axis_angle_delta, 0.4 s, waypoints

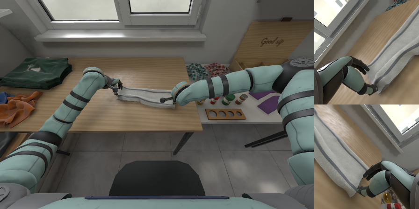R 486 -95 914, 4 0 -100, 99 -9 4, 28, tips 13 19 105, 17 60 105, 3 61 105. L 550 228 916, 0 0 -100, -98 17 0, 41, tips 13 -12 104, 18 -66 105, 3 -66 105. Base. Head 0 49. Camera 124 0 1381, 58 0 -82, 0 -100 0

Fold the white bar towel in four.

right position: -0.6 0.8 -2.9; rotation: -0.05 -0.37 -0.93 1.6; gripper: 3.0; thumb: 0.0 -0.1 0.0; index: 0.0 0.1 0.0; middle: 0.0 0.0 0.0
left position: 0.3 -0.6 -2.3; rotation: -0.01 0.01 1.00 4.8; thumb: 0.0 0.0 0.0; index: 0.0 0.0 0.0; middle: 0.0 0.0 0.0
base: 0.0 0.0 0.0
head: -0.1 0.0
